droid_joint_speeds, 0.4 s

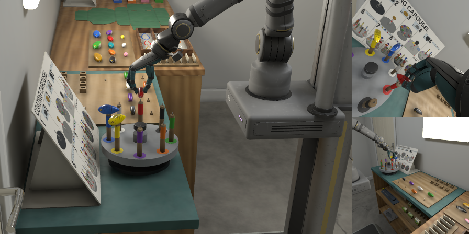R joints -84 20 -72 121 19 17 8, 485 112 185, 1 2 -100, 100 -9 1, 11, tips 13 28 104, 20 51 106, 5 52 105. Torso joints 582. Base. Camera 619 1561 785, -15 -89 -43, -99 14 5

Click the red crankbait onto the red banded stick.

[0.14, -0.04, 0.14, -0.01, 0.04, -0.01, -0.07, 1.00, 0.000, 0.000, 0.000, 0.000, 0.000, 0.000, 0.000, 0.000, 0.000, 0.000, 0.000, 0.000, 0.000]
